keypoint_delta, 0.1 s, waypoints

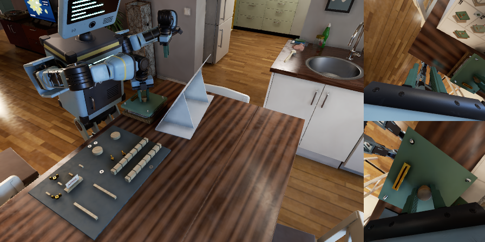R -207 697 1063, 0 100 0, 96 0 30, 31. L -93 564 1337, 1 100 -1, -17 -1 -99, 29. Base. Camera 780, 0 63 78, 100 0 0

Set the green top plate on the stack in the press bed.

R501504500505500502494500499 L499500500 B500500500
